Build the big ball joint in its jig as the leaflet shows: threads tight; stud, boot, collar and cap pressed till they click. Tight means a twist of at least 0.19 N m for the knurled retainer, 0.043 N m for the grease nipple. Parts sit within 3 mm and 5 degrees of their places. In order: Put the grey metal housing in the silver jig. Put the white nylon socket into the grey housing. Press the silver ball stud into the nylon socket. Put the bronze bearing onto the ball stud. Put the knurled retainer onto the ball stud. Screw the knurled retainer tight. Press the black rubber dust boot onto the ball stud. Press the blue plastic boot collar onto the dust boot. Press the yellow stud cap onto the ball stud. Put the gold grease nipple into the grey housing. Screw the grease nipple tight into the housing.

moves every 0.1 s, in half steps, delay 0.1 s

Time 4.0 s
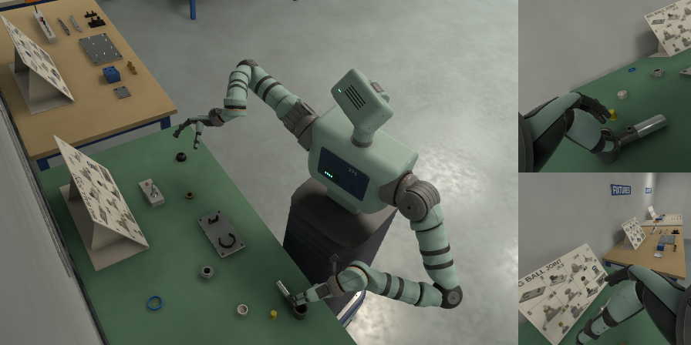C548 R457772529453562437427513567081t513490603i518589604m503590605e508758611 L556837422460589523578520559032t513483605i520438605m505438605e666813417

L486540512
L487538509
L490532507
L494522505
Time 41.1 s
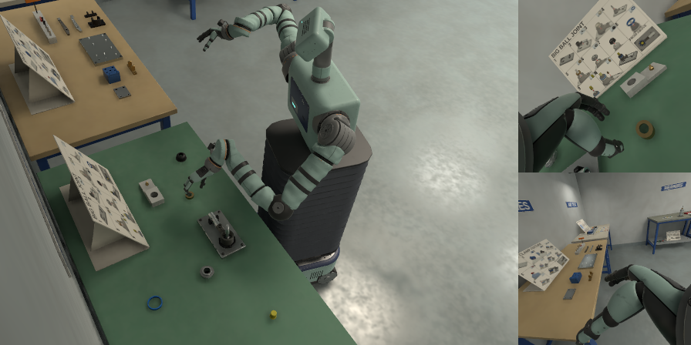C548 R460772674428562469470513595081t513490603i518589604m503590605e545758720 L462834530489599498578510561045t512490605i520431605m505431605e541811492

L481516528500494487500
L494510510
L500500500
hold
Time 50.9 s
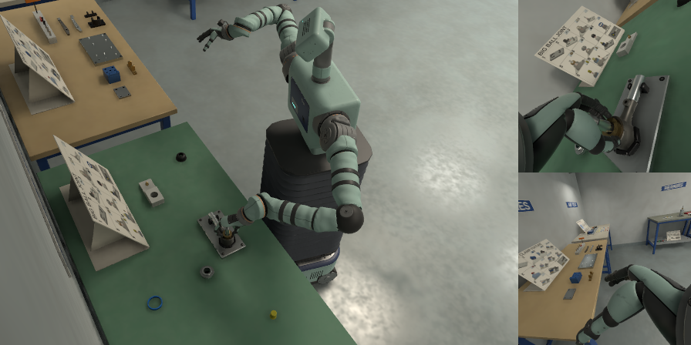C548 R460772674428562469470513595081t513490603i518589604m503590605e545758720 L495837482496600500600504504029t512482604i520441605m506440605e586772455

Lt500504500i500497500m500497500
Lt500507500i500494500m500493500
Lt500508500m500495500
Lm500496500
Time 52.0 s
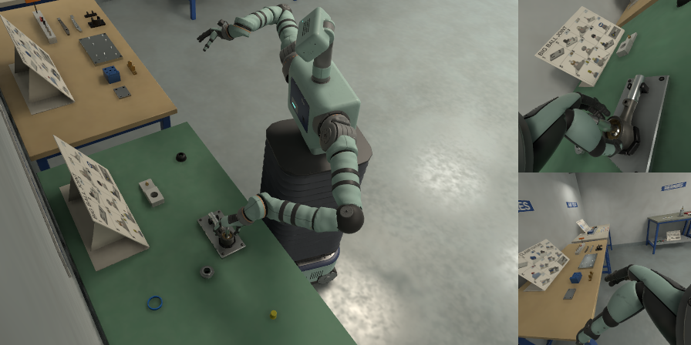C548 R460772674428562469470513595081t513490603i518589604m503590605e545758720 L496837482496600500600504504042t513488604i520434605m506433605e586772455

L498474496498498501500t500509500i500491500m500491500
L492470477496494502500
L479476448493488504500
L465486428489480506500
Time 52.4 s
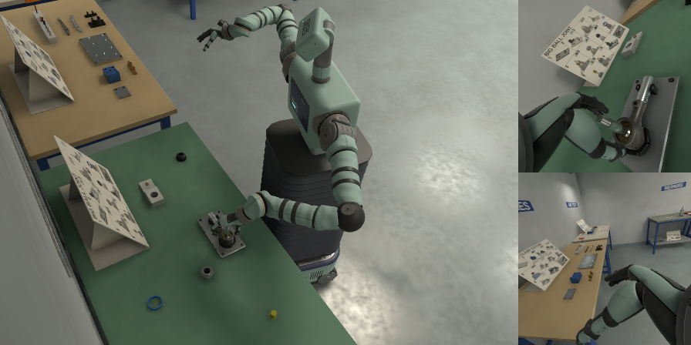C548 R460772674428562469470513595081t513490603i518589604m503590605e545758720 L494832478495600497600505508058t513496604i520426605m506425605e586770454

L457498419491474505500
L453506414497478499500
L454512416507486492500
L464514431511492492500
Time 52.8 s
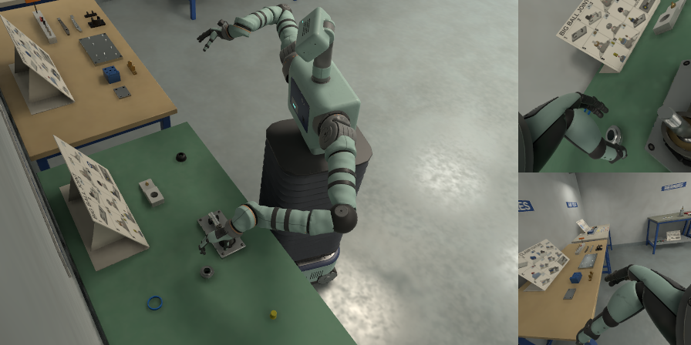C548 R460772674428562469470513595081t513490603i518589604m503590605e545758720 L484833459496600494597505523059t513497604i520425605m506424605e581773455

L477514451509496495500
L489510474505498497500
L498502492
hold
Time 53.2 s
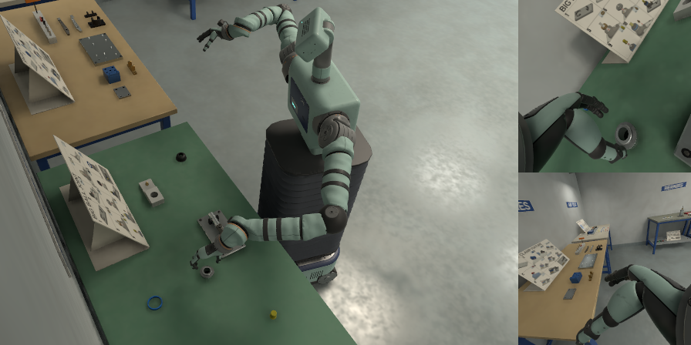C548 R460772674428562469470513595081t513490603i518589604m503590605e545758720 L480836450501600501597499526059t513497604i520425605m506424605e574775456

hold
L500500500
L502518499
L502536499
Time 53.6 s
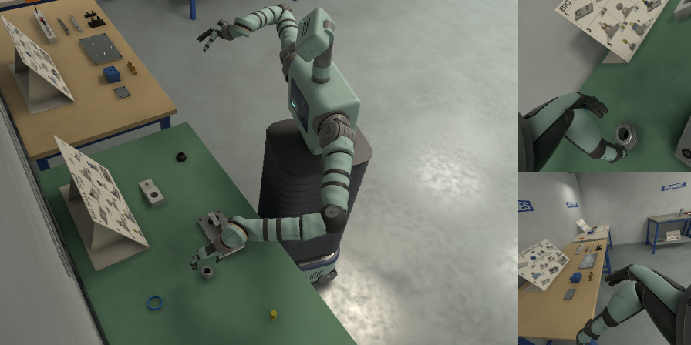C548 R460772674428562469470513595081t513490603i518589604m503590605e545758721 L480837450500600500597500526059t513497604i520425605m506424605e574776456

L503544501
L503542501
L503532501
L503524501
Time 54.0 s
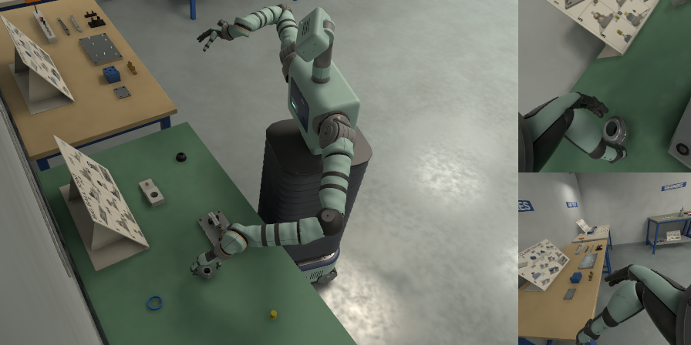C548 R460771674428562469470513595081t513490603i518589604m503590605e545758720 L480847450500600500597500526060t513497604i520425605m506424605e573781457

L503512501
hold
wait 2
L502496499
L502494499t500495500i500503500m500503500
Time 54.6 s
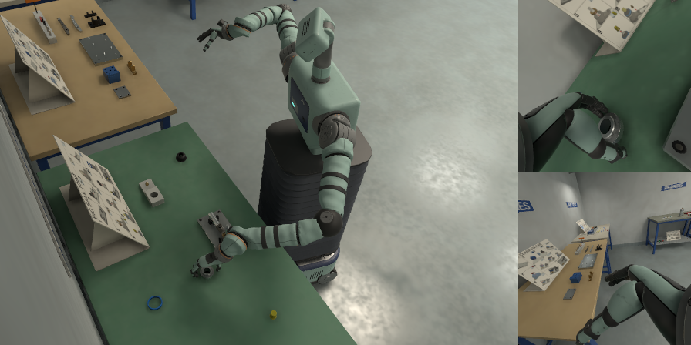C548 R460772674428562469470513595081t513490603i518589604m503590605e545758720 L480850450500600500597500526059t513497604i520425605m506424605e572783458

Lt500493500i500506500m500505500
hold
Lt500494500i500506500m500505500
Lt500495500i500505500m500505500
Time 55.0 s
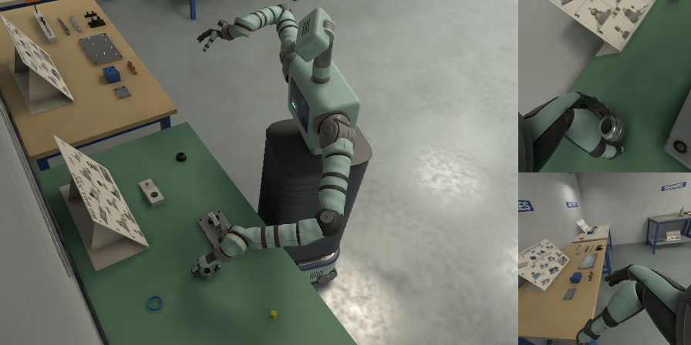C548 R460772674428562469470513595081t513490603i518589604m503590605e545758720 L480849450500600500597500526049t513491604i520430605m506428605e573783458

Li500505500m500505500
Lt500501500i499500500m500505500
Lt499500500i499500500m499500500
Lt500491499i499504499m499503499
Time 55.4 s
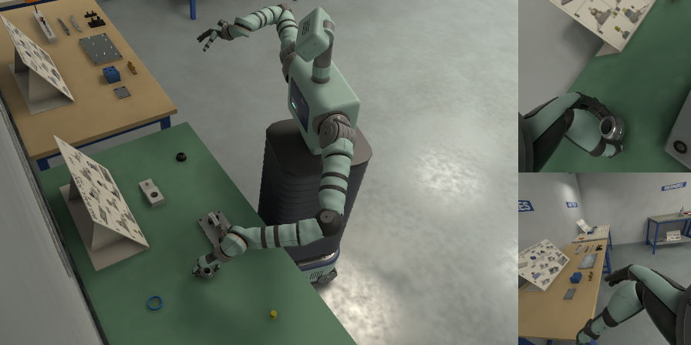C548 R460772674428562469470513595081t513490603i518589604m503590605e545758720 L480849450500600500597500526044t513490604i520433605m506433605e572783458

Lt501482497i499509499m500506498
L502498499t502477496i499511499m500510498
Lm500510498
Lt502478495i499512498m500511497
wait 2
L502476504498502501500
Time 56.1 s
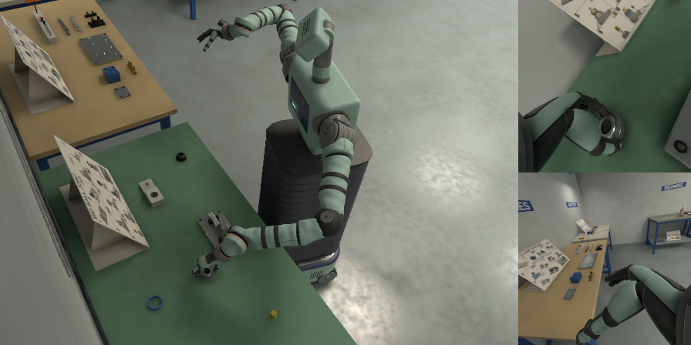C548 R460772674428562469470513595081t513490603i518589604m503590605e545758720 L480849450500600500597500526040t513487604i520434605m505434605e572783458

L498456510497506504500
L494452528495514512500
L490458546490520519500
L489460553487522523500
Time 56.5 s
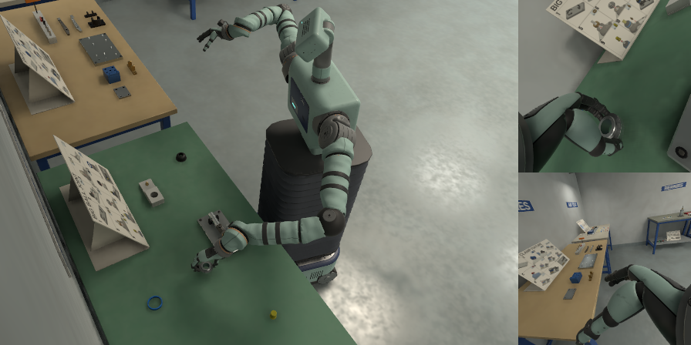C548 R460771674428562469470512595081t513490603i518589604m503590605e545758720 L479843453496600498598504521040t513487604i520435605m505434605e574780457

L493460556490526523500
L498452553493528522500
L505444549496530518500
L517434545498532513500
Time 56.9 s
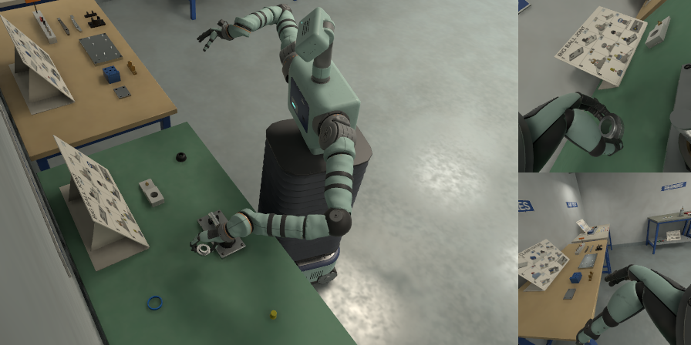C548 R460772674428562469470513595081t513490603i518589604m503590605e545758720 L476834464478597492598522501040t513487604i520435605m506434605e579778456

L526428541500534504500
L537430535502534495500
L543440530501532486500
L544458524502528478500
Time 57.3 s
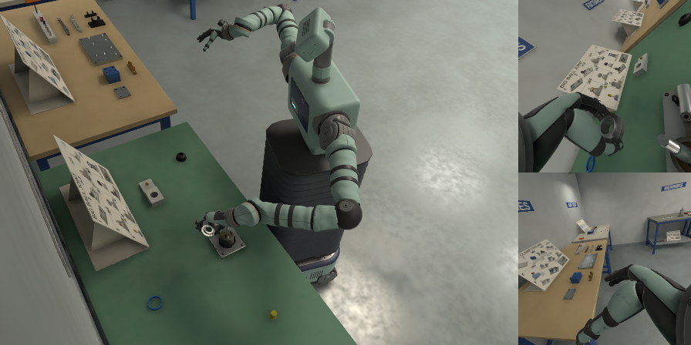C548 R460771674428562469470512595081t513490603i518589604m503590605e545758720 L481819474473596497594525476040t513487604i520435605m506434605e583764454

L546474523500526475500
L543492522499526473500
L540508520499522473500
L531516515499518480500
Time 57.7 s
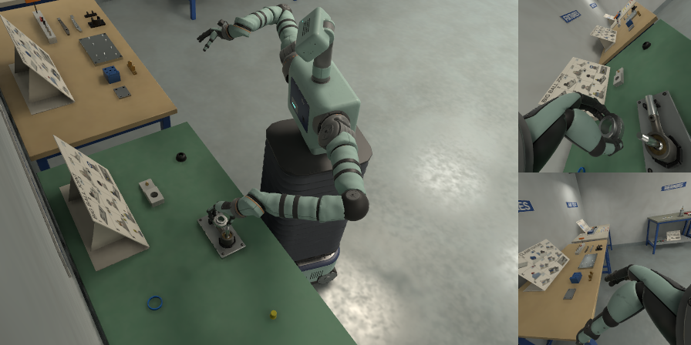C548 R460772674428562469470513595081t513490603i518589604m503590605e545758720 L491814479490599500590509457040t513487604i520435605m506434605e585756454

L519518510500512487500
L509512504501506493500
hold
L503496501
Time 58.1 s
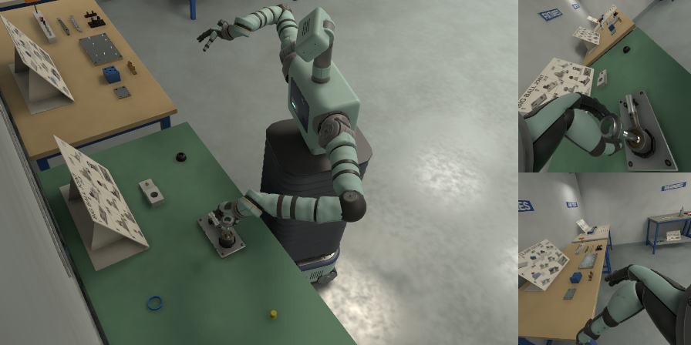C548 R460772674428562469470513595081t513490603i518589604m503590605e545758720 L495818482500600500586500449040t513487604i520435605m506434605e584757454

hold
L503498501
L503510501
L504524503
L503544501
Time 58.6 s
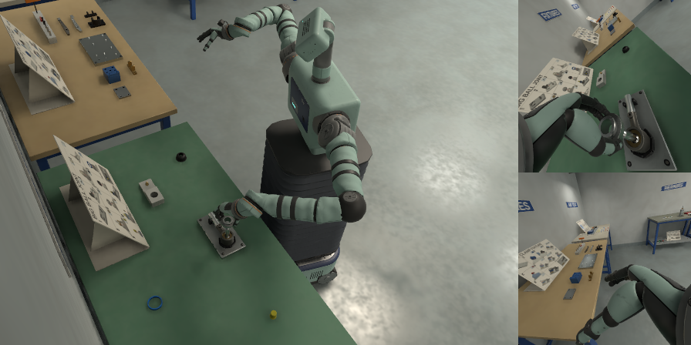C548 R460772674428562469470513595081t513490603i518589604m503590605e545758720 L496819482500600500586500449040t513487604i520435605m506434605e584758454

L503558501
L503554501498500501500
L503542501
L503522501
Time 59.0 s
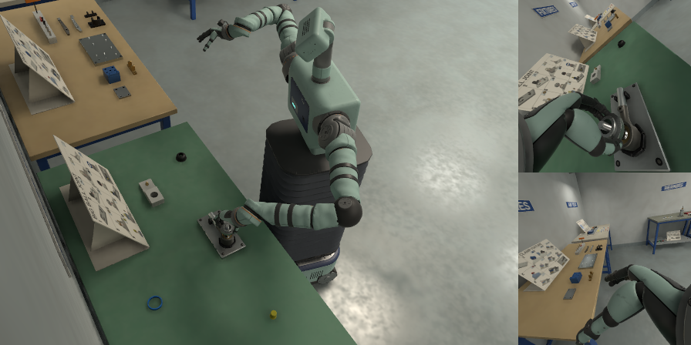C548 R460772674428562469470513595081t513490603i518589604m503590605e545758720 L496831482501600500586500449040t513487604i520435605m506434605e582764454

L503504501
hold
Lt501478495m500510498
hold
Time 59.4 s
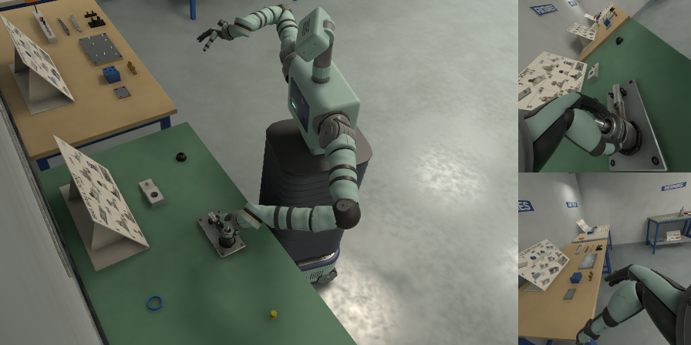C548 R460771674428562469470513595081t513490603i518589604m503590605e545758720 L496834482500600500586500449040t513487604i520435605m506434605e582766454

L502500499
L502506499
L501506502
L501504502
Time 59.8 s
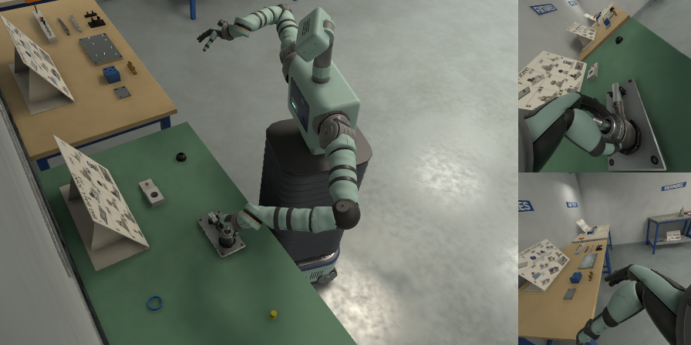C548 R460772674428562469470513595081t513490603i518589604m503590605e545758720 L496836482500600500586500449040t513487604i520435605m506434605e582767454

L503502501
hold
hold
hold
L502500499499544498500t502479496
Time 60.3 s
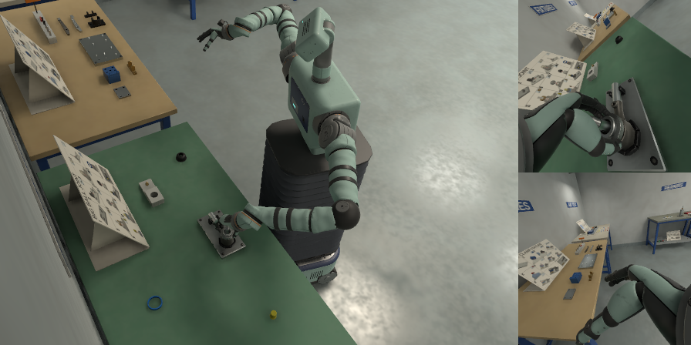C548 R460772674428562469470513595081t513490603i518589604m503590605e545758720 L496836482500600500586500449040t512487604i520435605m506434605e582767454

L502500499499590498500t502480496i499510498m500509498
L502498499503606501500t502481497
L503498501503606501500t501482497i499510499m500508499
L503500501500606500500
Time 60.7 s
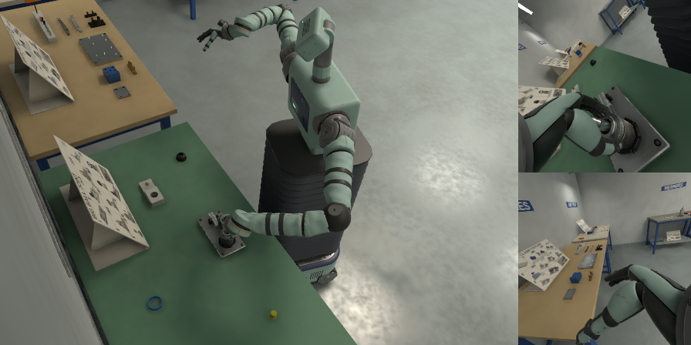C548 R460772674428562469470513595081t513490603i518589604m503590605e545758720 L496836482500600500548500412040t513487604i520435605m506434605e574774455

L503498501500606500500i499509499
L501498502499606498500e409504532
L500500500497606499500t502482497
L500500500498606501500m500507498
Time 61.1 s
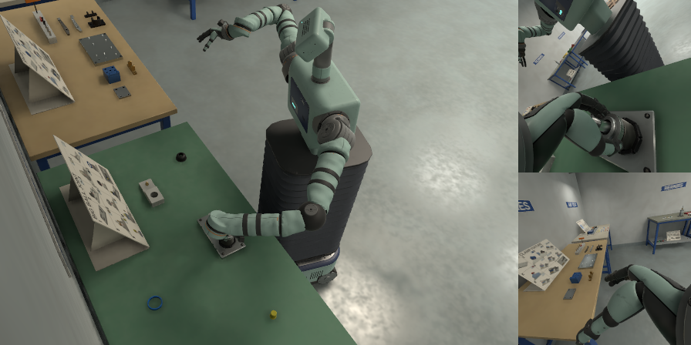C548 R460772674428562469470513595081t513490603i518589604m503590605e545758720 L496836482500600501471500404040t512488604i520435605m506434605e557778461

L502498499499606498500
L500498500499606498500
L500500500498606501500e456478523
L501498502498606501500e465460514
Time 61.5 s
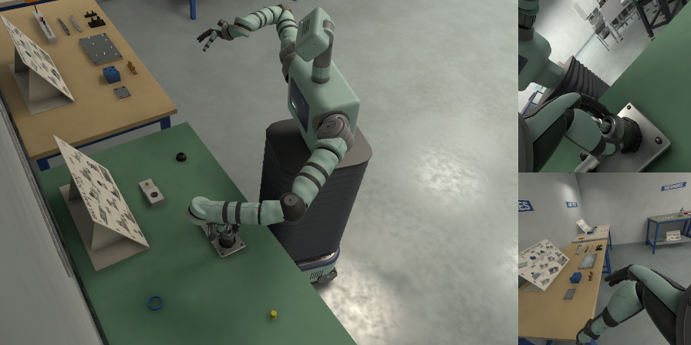C548 R460772674428562469470513595081t513490603i518589604m503590605e546758721 L495836482500600501411500455040t514488604i520435605m506434605e543777467

L500500500499598498500t499487498i499507499m500506499e474466511
L500500500499562498500t500496500i500502500m500502500
L502498499500516500500t500501500i500499500m500499500
L502500499500462500500t500502500i500499500m500499500
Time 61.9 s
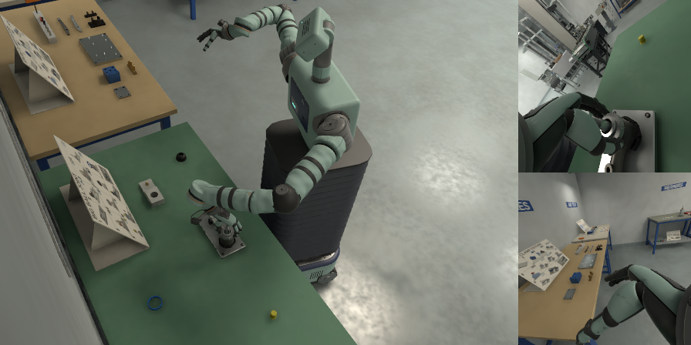C548 R460772674428562469470513595081t513490603i518589604m503590605e545758720 L495836482500600500402500519041t514487604i520434605m506433605e538771469

L502500499500418500500t500502500i500498500m500498500
L504498500500400500500t500502500i500498500m500498500
L504496500500396500500t500503500i500498500m500497500
L504496498501396502500m500498500
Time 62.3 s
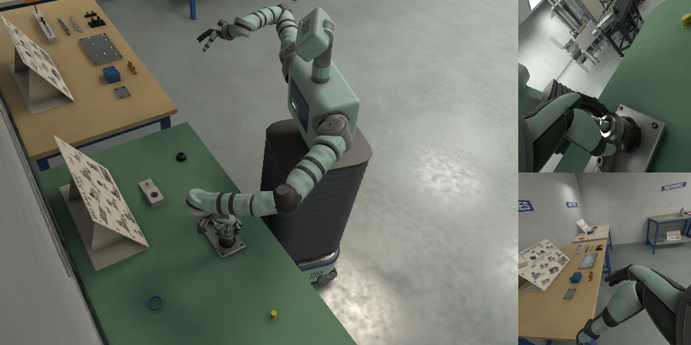C548 R460772674428562469470513595081t513490603i518589604m503590605e546758721 L495836482500600500405500469046t514490605i520431605m506431605e540770468

L504496498501396502500t499502500m500499500
L504496498501396502500t499500500
L504498500501396502500t499500500e570488465
L504498500501396502500
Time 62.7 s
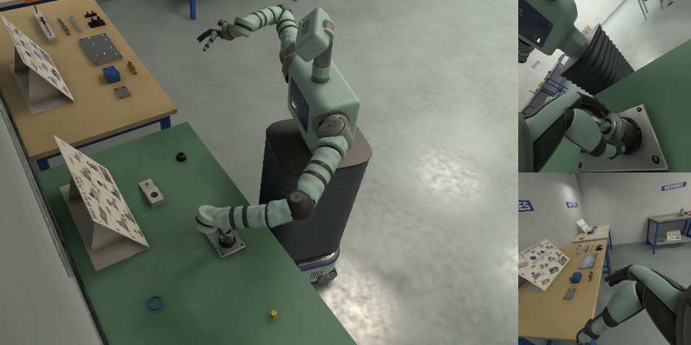C548 R460772674428562469470513595081t513490603i518589604m503590605e546758721 L495836482500600499456499410050t514492605i520430605m506429605e551770462

L503496501501396502500
L503496501501396502500
L503496501501396502500t499497500i500503500m500503500e568462482
L503498501501398502500t499495500i500505500m500505500
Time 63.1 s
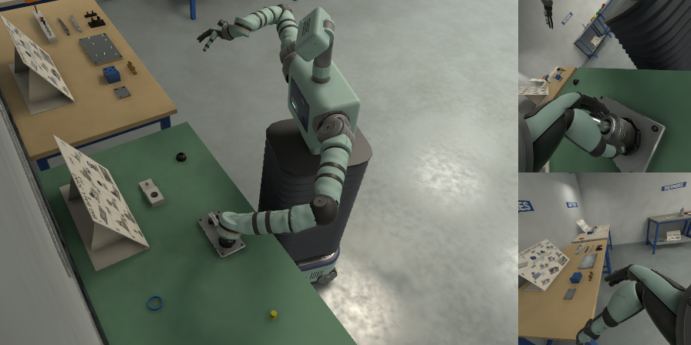C548 R460771674428562469470513595081t513490603i518589604m503590605e546758721 L496836482501600499534499406050t513492605i520430605m506429605e567765456

L503498501501404502500t500495500m500505500
L504494503502438504500t500495500i500505500m500505500
L504494503502478504500t500498500i499501500m500502500
L503496501t501492499i499504500m500504499
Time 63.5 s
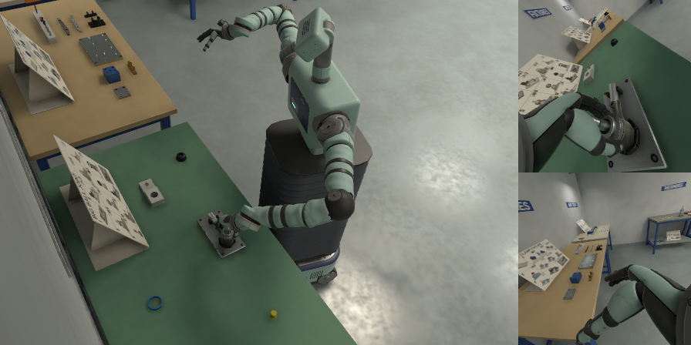C548 R460772674428562469470513595081t513490603i518589604m503590605e545758720 L496836482501600500584499446043t512489605i521434605m506433606e576756454

L503496501498502501500t501485498i499506499m499507498
L502498499498536501500t501483498i499508499m499508498
L502498499500578500500t501483497i499509499m499510498
L502496499502598499500i499510499
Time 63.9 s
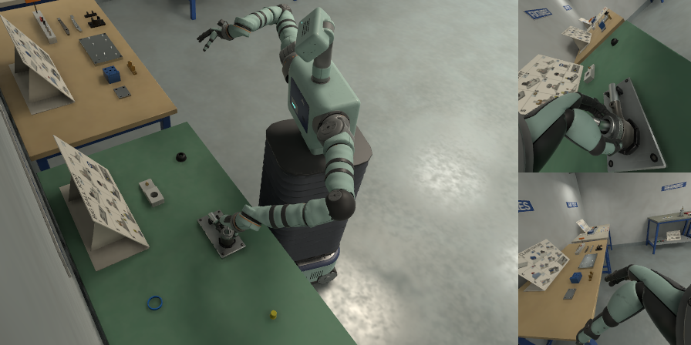C548 R460771674428562469470513595081t513490603i518589604m503590605e545758720 L496836482501600499579499439040t513487605i520434605m505433606e575757454

L500496500503604501500
L500496500501606502500
L501496502500606500500
L501496502499606498500
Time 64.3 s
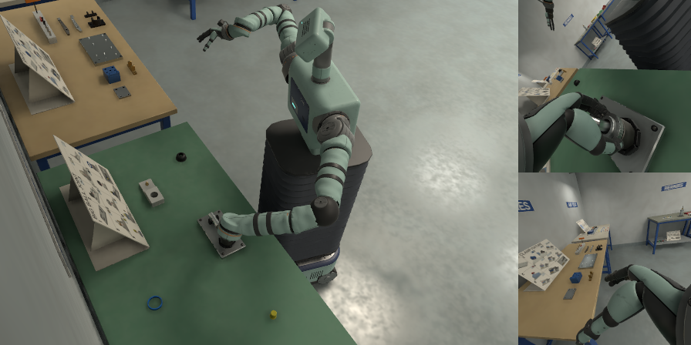C548 R460771674428562469470512595081t513490603i518589604m503590605e545758720 L496836481500600500514500401040t514487605i520435606m504434606e564767456

L500496500500606500500t499483497
L500496500498606501500e425506537
L501498502498606501500
L499496503497606499500
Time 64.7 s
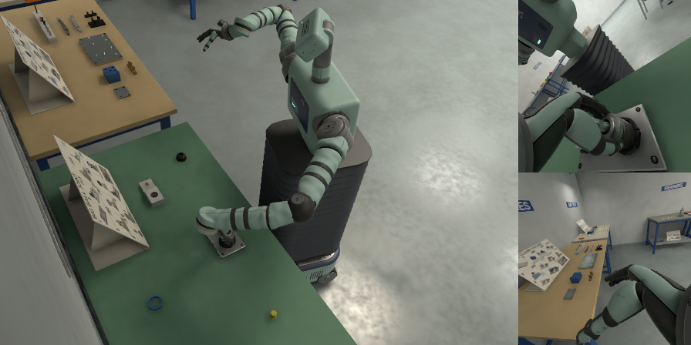C548 R460771674428562469470513595081t513490603i518589604m503590605e545758720 L496836481499600500439500421040t514487605i520435606m504434606e548771463

L499496503497606499500t498483497i499508499m501509498e454494529
L499496503499606498500
L501496502499604498500
L501496502500570500500
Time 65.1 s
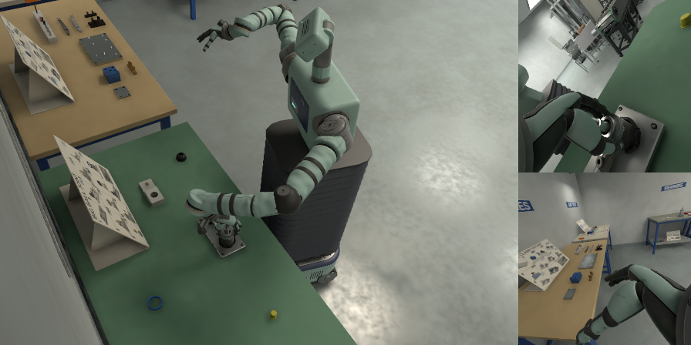C548 R460772674428562469470512595081t513490603i518589604m503590605e546758720 L495837481500600500401500489040t513488605i520435606m505434606e539770469

L501496502500528500500
hold
hold
L503496501500502500500t498485498i499507499m500508498
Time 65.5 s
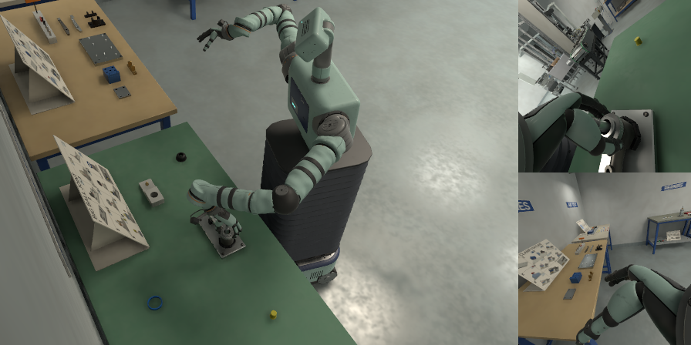C548 R460771674428562469470513595081t513490603i518589604m503590605e546758721 L495837481500600500402500520040t513487605i520435606m505434606e538771469

L503496501500496500500t499494499i500503499m500503499
L503496501500458500500t500501500i500499500m500499500
L503496501500416500500m500499500
L503496501500398500500t501502500i499498500m500499500
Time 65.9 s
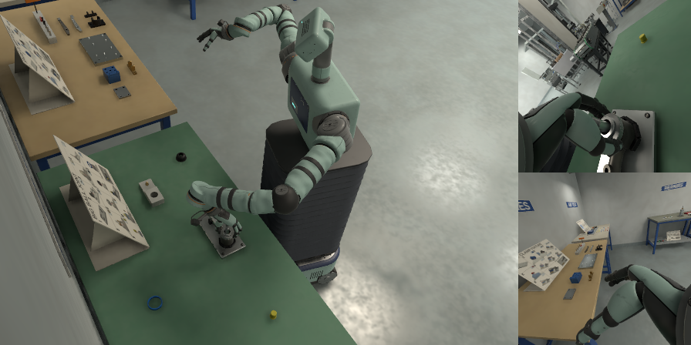C548 R460772674428562469470513595081t513490603i518589604m503590605e546758721 L495836481500600500400500507042t512488605i521434605m506433606e538771469

L503498501500396500500t501502500i500498500m500498500
L504498498500396500500t501504500i500496500m500496500
L504498498501396502500i500497500
L504498500501396502500t500501500m500498500
